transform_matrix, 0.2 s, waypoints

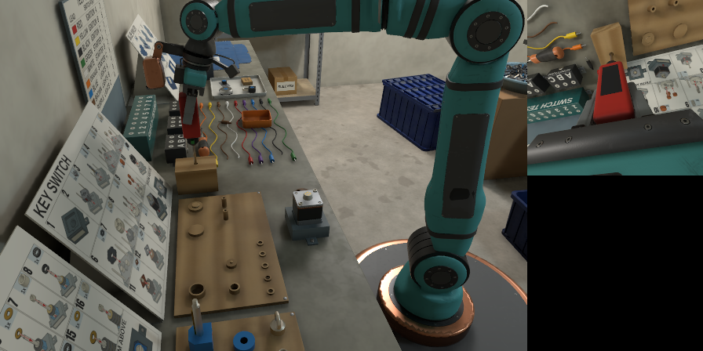R 598 -366 200, 25 -7 -96, 26 96 0, 42. Camera 791 529 596, -34 -77 -54, -91 41 -1
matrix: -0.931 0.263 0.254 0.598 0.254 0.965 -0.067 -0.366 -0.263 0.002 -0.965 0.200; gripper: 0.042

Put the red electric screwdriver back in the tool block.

matrix: -0.930 0.263 0.256 0.599 0.254 0.965 -0.068 -0.366 -0.265 0.002 -0.964 0.171; gripper: 0.032
